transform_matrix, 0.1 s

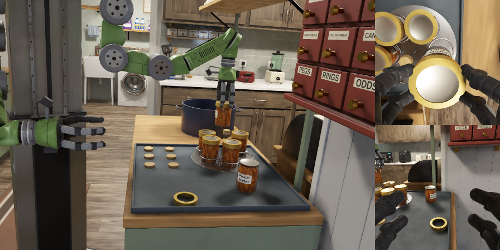R 444 34 236, 31 95 0, 95 -31 0, 81, tips 18 -48 146, 18 48 146, -18 48 146, -18 -49 147. L 232 640 235, 1 0 -100, -86 50 0, 54, tips 19 35 146, 18 -35 146, -18 -36 146, -18 35 146. Base. Camera 1211 -228 485, -79 55 -27, 56 83 7
right matrix: 0.001 0.951 0.310 0.444 -0.001 -0.310 0.951 0.034 1.000 -0.001 0.001 0.236; gripper: 0.081; thumb: 0.018 -0.048 0.146; index: 0.018 0.048 0.146; middle: -0.018 0.048 0.146; ring: -0.018 -0.049 0.147
left matrix: -0.502 -0.865 0.005 0.232 -0.865 0.502 0.002 0.640 -0.004 -0.004 -1.000 0.235; gripper: 0.054; thumb: 0.019 0.035 0.146; index: 0.018 -0.035 0.146; middle: -0.018 -0.036 0.146; ring: -0.018 0.035 0.146
base: 0.000 0.000 0.000

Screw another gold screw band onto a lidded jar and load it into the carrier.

right matrix: 0.001 0.951 0.310 0.444 -0.002 -0.310 0.951 0.034 1.000 -0.001 0.002 0.235; index: 0.018 0.049 0.146; middle: -0.018 0.049 0.146; ring: -0.018 -0.048 0.147
left matrix: -0.440 -0.898 0.002 0.225 -0.898 0.440 0.010 0.645 -0.009 0.003 -1.000 0.227; gripper: 0.040; thumb: 0.018 0.009 0.138; index: 0.021 0.002 0.133; middle: -0.015 0.001 0.133; ring: -0.015 -0.002 0.133
